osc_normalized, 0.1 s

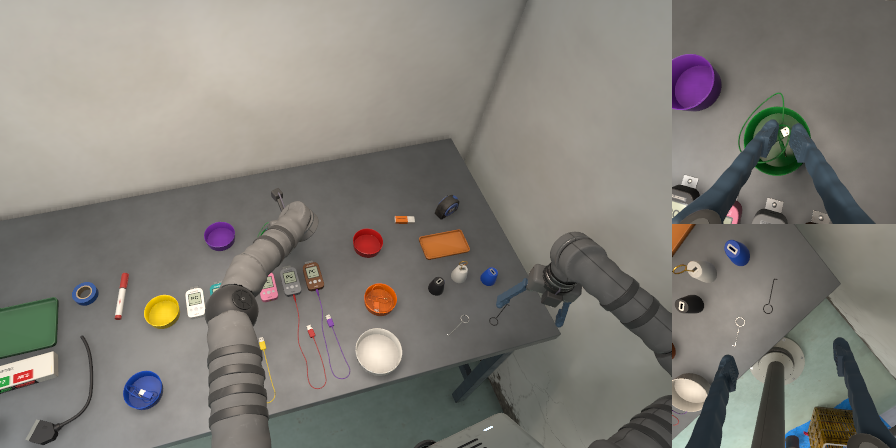R 435 -385 193, 0 0 -100, -42 -91 0, 124. L 793 206 44, 44 24 -87, 24 -96 -14, 16. Camera 19 162 1227, 56 -9 -83, -10 -99 4

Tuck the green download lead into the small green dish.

[0.000, 0.000, 0.000, 0.000, 0.000, 0.000, -1.00, -0.013, -0.010, 0.047, -0.007, -0.004, -0.007, 0.74]
